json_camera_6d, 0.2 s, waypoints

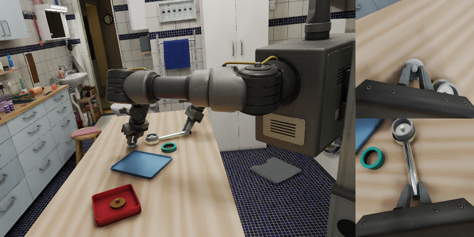R 38 64 1250, -42 89 17, -28 -30 91, 21. L -210 105 1190, -27 69 67, 74 -30 60, 21. Base. Camera 506, -10 -94 -34
{"right": {"position": [0.038, 0.064, 1.250], "rotation": [-0.863, -0.336, -0.378, -0.281, -0.303, 0.911], "gripper": 0.021}, "left": {"position": [-0.210, 0.105, 1.190], "rotation": [-0.614, -0.659, 0.434, 0.742, -0.296, 0.601], "gripper": 0.021}, "base": [0.000, 0.000, 0.000]}

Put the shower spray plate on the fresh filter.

{"right": {"position": [0.038, 0.064, 1.250], "rotation": [-0.863, -0.335, -0.378, -0.282, -0.303, 0.910], "gripper": 0.015}, "left": {"position": [-0.210, 0.105, 1.190], "rotation": [-0.614, -0.660, 0.433, 0.742, -0.296, 0.601], "gripper": 0.009}, "base": [0.000, 0.000, 0.000]}
